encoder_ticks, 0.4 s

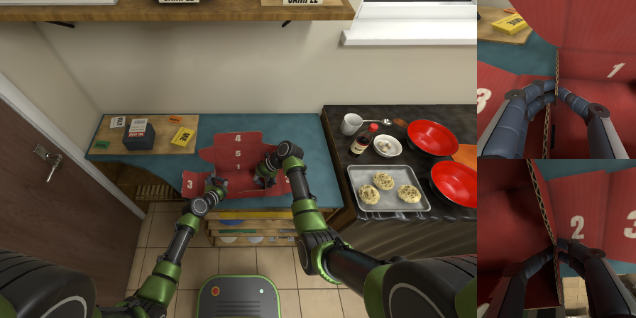R joints -5 14 74 40 -88 94, 530 -113 30, -5 0 -100, 1 -100 0, 0, tips 0 -8 144, 12 7 147, -12 7 146. L joints -14 -10 87 56 -28 46, 555 98 38, 82 9 -56, 8 -100 -4, 0, tips 0 6 143, 12 -8 145, -12 -7 146. Torso joints 773. Base. Head 0 57. Camera 95 -1 906, 54 0 -84, 0 -100 0
1995,2205,2894,2505,1042,3114,0,0,-8,144,12,7,147,-12,7,146,1889,1934,3035,2689,1728,2577,0,0,6,143,12,-8,145,-12,-7,146,773,0,0,2048,2047,2700

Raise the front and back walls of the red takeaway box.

1994,2198,2972,2506,989,3161,12,0,-18,144,12,18,146,-12,17,146,1891,1944,2997,2760,1746,2487,0,0,-15,131,12,11,137,-12,11,137,772,0,0,2048,2047,2700
